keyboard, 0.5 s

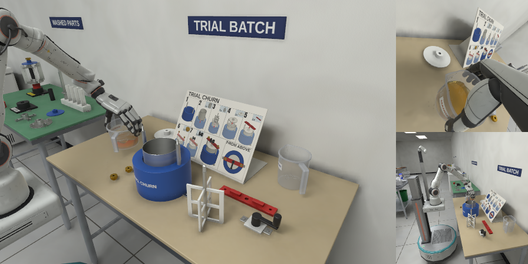R -371 538 1144, 0 100 -1, 99 0 -14, 134, tips 22 -9 174, 30 150 175, 6 142 178, -18 142 173, -39 140 150. Base. Camera 641, -1 44 90, 100 3 0

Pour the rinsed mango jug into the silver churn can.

> a9 s16 x15 thumb 0 -1 0 index 0 -1 0 middle 1 -1 0
